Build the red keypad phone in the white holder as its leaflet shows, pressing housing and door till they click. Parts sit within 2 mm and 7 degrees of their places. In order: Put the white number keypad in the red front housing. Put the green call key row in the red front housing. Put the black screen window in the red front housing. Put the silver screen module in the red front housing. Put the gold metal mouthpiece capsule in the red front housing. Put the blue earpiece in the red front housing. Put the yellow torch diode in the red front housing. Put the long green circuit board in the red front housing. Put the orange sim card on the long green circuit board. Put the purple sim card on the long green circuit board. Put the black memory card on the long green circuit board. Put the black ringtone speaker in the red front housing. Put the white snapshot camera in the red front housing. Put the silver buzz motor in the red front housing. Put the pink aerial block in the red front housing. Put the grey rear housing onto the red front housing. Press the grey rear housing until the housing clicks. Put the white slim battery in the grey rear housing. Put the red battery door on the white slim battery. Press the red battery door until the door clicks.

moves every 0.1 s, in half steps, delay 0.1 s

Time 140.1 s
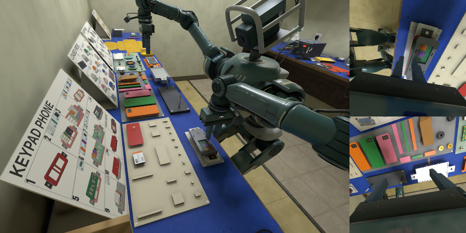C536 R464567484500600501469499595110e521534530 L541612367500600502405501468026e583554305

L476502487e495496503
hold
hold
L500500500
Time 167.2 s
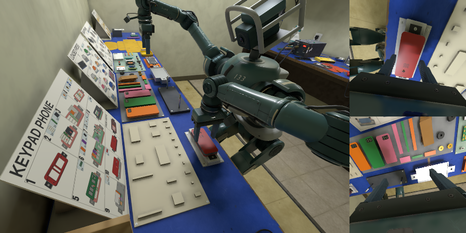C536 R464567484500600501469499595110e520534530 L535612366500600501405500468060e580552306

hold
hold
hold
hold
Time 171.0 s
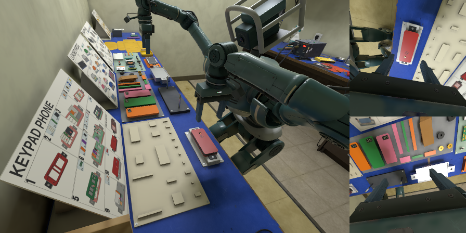C536 R464567484500600501469499595110e520534530 L535589366500600502405500468069e583545309

done
